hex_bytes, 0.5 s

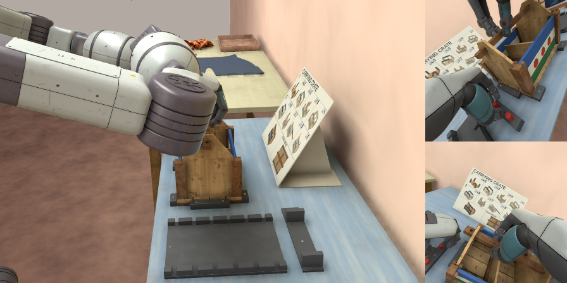R -33 450 1251, 5 99 10, 100 -5 5, 15, tips 22 41 153, 30 76 154, 6 76 155. L -60 573 1401, 6 100 -3, -88 6 47, 24, tips 22 -36 153, 30 -80 154, 6 -80 155. Base. Camera 623, -1 38 92, 100 3 0

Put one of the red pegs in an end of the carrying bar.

800800800800800800FF88008008008008008008008008008037FD807800800800DEF8007CA8007F58428008008487F3800800800
